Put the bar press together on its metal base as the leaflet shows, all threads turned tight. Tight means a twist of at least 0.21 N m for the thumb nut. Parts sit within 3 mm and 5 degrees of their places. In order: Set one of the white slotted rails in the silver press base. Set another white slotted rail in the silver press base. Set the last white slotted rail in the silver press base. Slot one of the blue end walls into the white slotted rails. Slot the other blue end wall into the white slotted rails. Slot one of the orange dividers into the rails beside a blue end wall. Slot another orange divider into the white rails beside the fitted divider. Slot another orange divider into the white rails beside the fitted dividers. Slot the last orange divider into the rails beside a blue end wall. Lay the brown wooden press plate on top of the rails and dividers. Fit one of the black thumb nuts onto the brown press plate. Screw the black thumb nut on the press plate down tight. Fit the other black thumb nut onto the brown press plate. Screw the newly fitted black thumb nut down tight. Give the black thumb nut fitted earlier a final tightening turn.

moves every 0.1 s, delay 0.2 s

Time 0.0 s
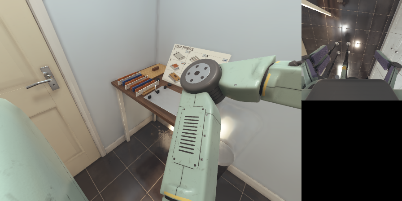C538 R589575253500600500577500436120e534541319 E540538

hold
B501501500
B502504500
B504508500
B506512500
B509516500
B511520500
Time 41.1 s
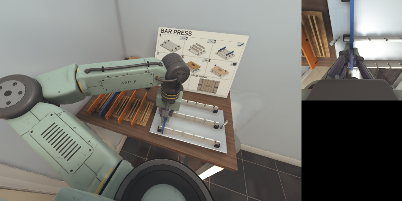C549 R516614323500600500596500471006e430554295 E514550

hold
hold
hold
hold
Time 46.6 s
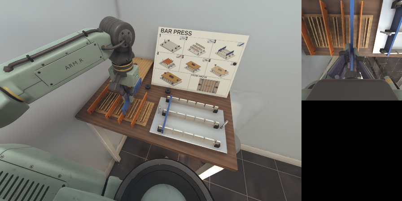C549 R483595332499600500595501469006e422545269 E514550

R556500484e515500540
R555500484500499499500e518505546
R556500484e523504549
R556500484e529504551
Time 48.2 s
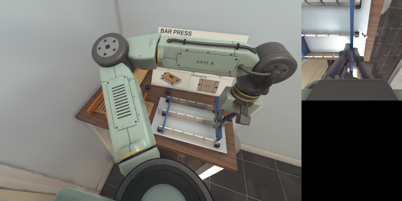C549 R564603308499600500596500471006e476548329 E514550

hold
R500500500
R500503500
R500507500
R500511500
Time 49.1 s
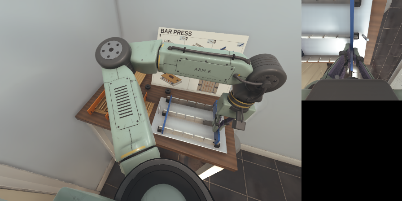C549 R564608308500600500596500471006e476551330 E514550

R500514500
R500509500
hold
hold
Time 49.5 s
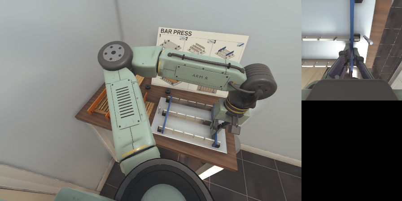C549 R564614308500600500596500471006e476553330 E514550

R500501500500500500511
hold
hold
hold
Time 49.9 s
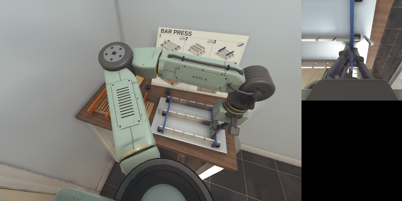C549 R564614308500600500596500471008e476553330 E514550

hold
hold
R500482501
R497466501e497483493
R484462504500500500497
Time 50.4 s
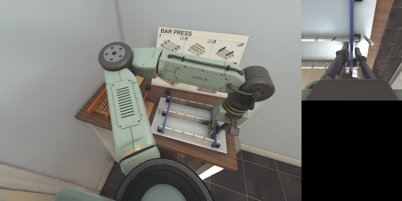C549 R564614308500600500596500471018e476553330 E514550

R469470508
R454482513
R446494515500501501500
R443500515e445519471
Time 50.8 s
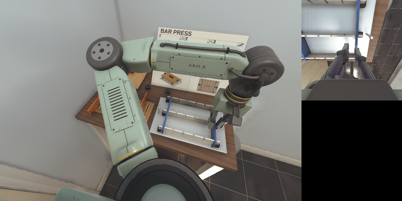C549 R556600311501600500596499471015e464550324 E514550

R443500515e444509461
R443500515e448502454
R442500516500501501500e452497448
R442501516e458499447
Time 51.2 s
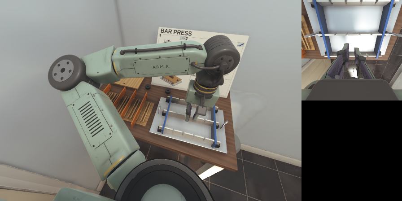C549 R533599317501600500595499470015e441555309 E514550

R441500516e463498445
R442500515e470498447
R443501515500501501500e476502452
R445504515e482499455
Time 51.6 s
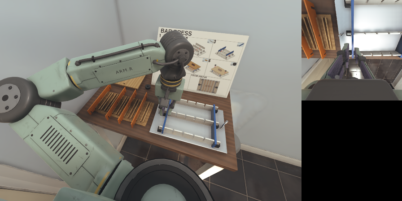C549 R512599323501600500595499469015e428555292 E514550

R448509514e487500461
R462518510500500501500
R480526506
R494520502
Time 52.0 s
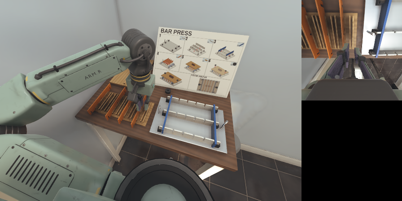C549 R487602329501600500595499469015e419557271 E514550

hold
hold
hold
R501509501
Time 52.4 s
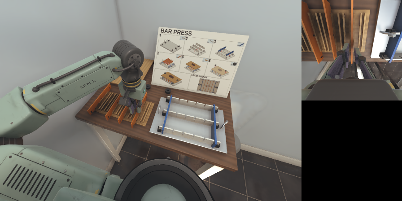C549 R484608330500600500595500468015e418560270 E514550

R501517500
R500520500
R500517500
R500510500
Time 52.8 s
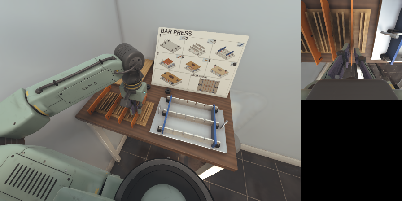C549 R484612330500600500595500468015e417563270 E514550

hold
hold
R500500500500500500485
hold
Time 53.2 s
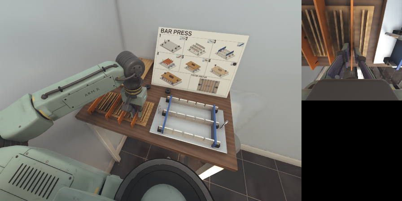C549 R484616330500600500595500468015e417564270 E514550

hold
hold
hold
hold
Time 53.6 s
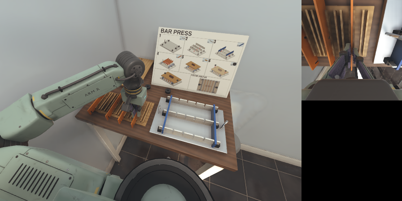C549 R484616330500600500595500468004e417564270 E514550

hold
hold
R500484500e502488499
R501467500e503480499
R505454499e506475503
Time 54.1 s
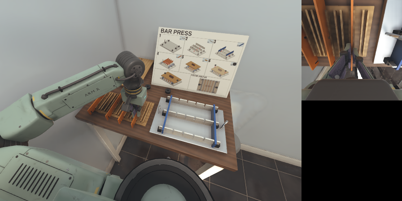C549 R484616330500600500595500468003e417564271 E514550

R513454497e508475508
R528466493e511475516
R543482488e515476524
R552495486500499500500e518479530
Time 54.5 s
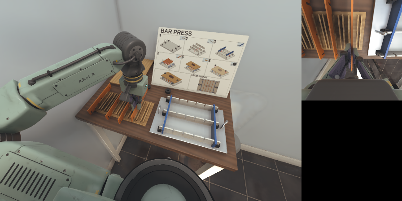C549 R488598330500600500595500468003e421553273 E514550

R553499486e521480532
R555500485e525482537
R554500485e527495544
R555500485500499499500e531499548
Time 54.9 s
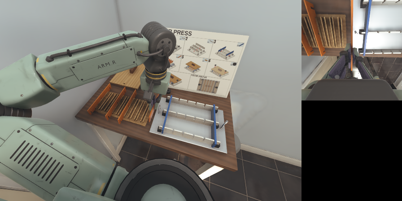C549 R508595324499600500595501469003e429543287 E514550

R554501486e536505551
R554500486e541501548
R554501485e546505547
R552503486500499499500e548500539
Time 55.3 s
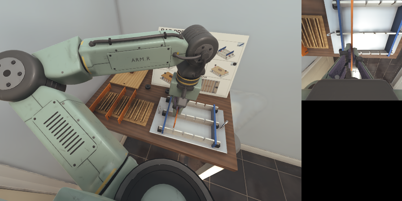C549 R531595318499600500595501470003e445543307 E514550

R549508487e548505536
R535517491e536515529
R519524495
R506518498
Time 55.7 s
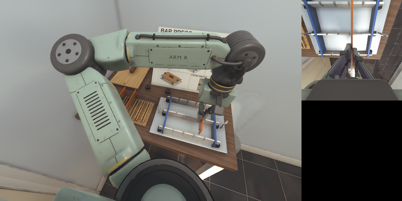C549 R551597312499600500596501471003e464545322 E514550

R501507499
hold
hold
R500503501
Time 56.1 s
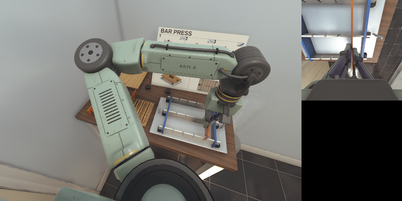C549 R554603311500600500596500471003e465548324 E514550

R500507500
R500511500
R500513500
R500514500
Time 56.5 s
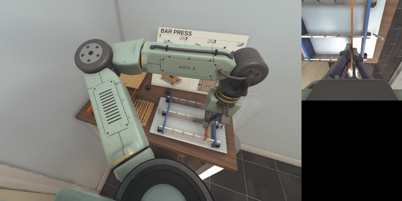C549 R554605311500600500596500471003e465550325 E514550

R500515499
R500515500
R500514500
R500508500
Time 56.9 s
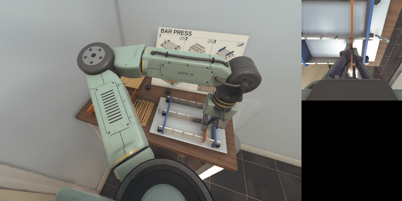C549 R554611311500600500596500471003e465552325 E514550

R500503500
hold
hold
R500501500499500500510
R500501500499500500509
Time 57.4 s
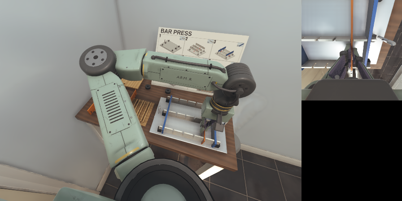C549 R554614311500600500596500471003e465553326 E514550

hold
hold
hold
hold
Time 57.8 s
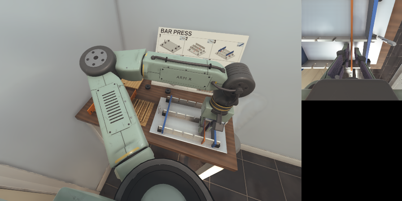C549 R554614311500600499596500471015e465554326 E514550

R500484500
R498469501
R487461504e486484487
R474468507e474491482
R460480511
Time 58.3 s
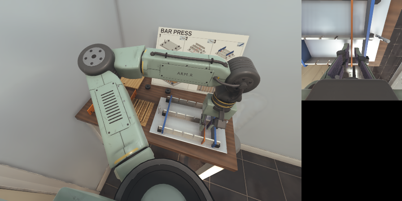C549 R554606311500600499596499471015e463550324 E514550

R451493514
R445500516
R446501515500501501500e453510460
R447500515e457500454
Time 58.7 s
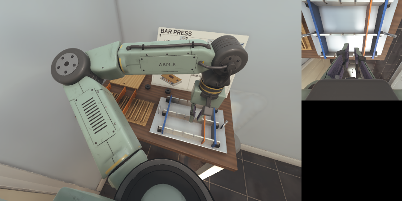C549 R537599316501600499596499471015e445555313 E514550

R446500515e461495449
R446500515e466496449
R445500515e471494448
R445500516501501501500e477495451
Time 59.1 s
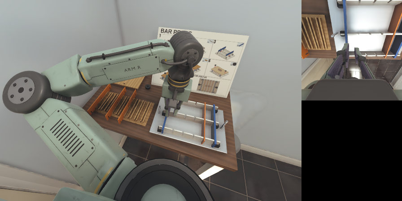C549 R515599322501600499595499470015e428555293 E514550

R447500515e482504460
R447500515e486501462
R446501515e490496463
R447504515500501501500e492500469
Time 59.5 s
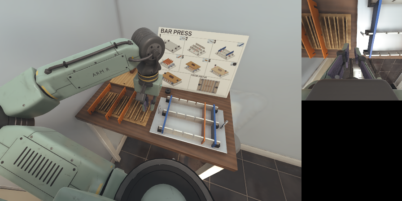C549 R492599329500600500595500469015e420555274 E514550

R452510514e492511478
R468519510e494516489
R484525505e495516494
R496519502e497509497
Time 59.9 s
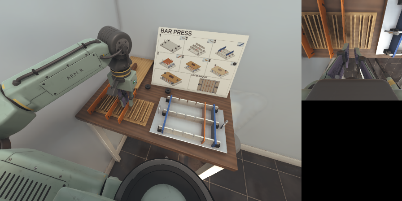C549 R471602335500600500595500468015e417558264 E514550

hold
hold
R500500500500500500500
R500502500
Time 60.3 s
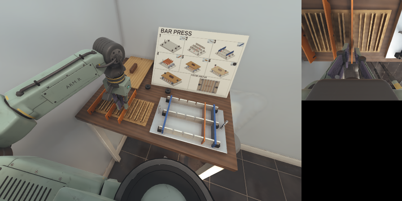C549 R469608335500600500595500468015e416561264 E514550

R500509500
R501516500
R500519500
R500517500
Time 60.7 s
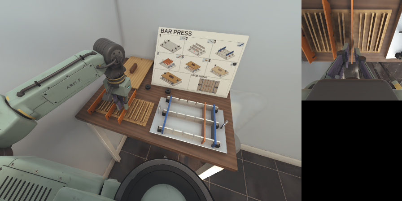C549 R469610335500600500595500468015e416563264 E514550

R500511499
hold
hold
R500500500500500500485
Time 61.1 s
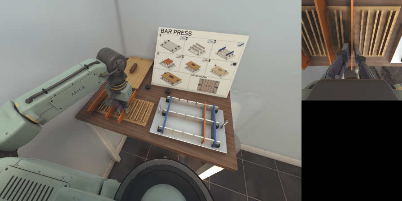C549 R469616335500600500595500468015e415565264 E514550

hold
hold
hold
hold
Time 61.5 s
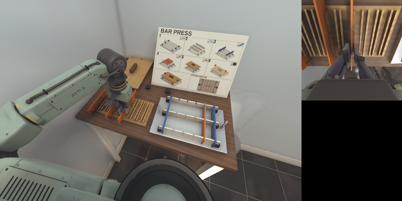C549 R469616335500600500595500468006e415565264 E514550

hold
hold
hold
R500483500
R501465500e503480500
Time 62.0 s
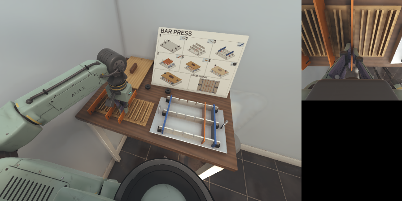C549 R469616335500600500595500468003e415565264 E514550

R507453498e506473504
R516453496e507473507
R533466491500499500500e509476513
R547484487e510481520
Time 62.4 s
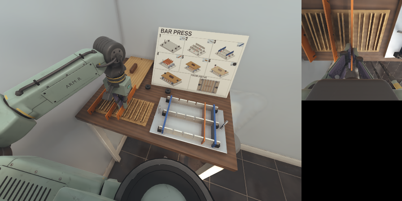C549 R471602335500600500595500468003e417556265 E514550

R555497485e512482525
R558500484e514482529
R558501484e517482531
R557501484500499499500e521481533
